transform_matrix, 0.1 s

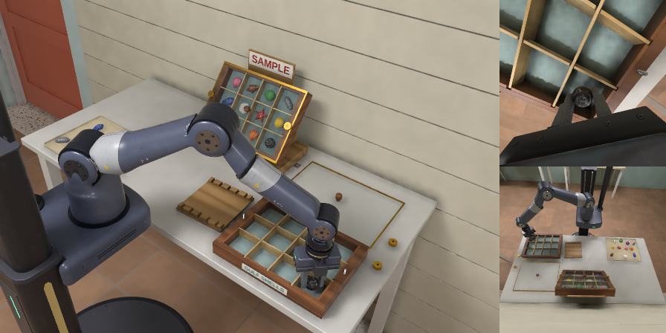R 295 -553 847, 0 1 -100, 70 -71 -1, 36. Base. Camera -460 -880 1840, 64 47 -61, 61 -79 3
matrix: 0.709 0.705 -0.001 0.295 0.705 -0.709 0.007 -0.553 0.004 -0.006 -1.000 0.847; gripper: 0.036
base: 0.000 0.000 0.000

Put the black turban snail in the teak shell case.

matrix: 0.710 0.705 0.000 0.296 0.705 -0.710 0.007 -0.553 0.005 -0.005 -1.000 0.831; gripper: 0.032
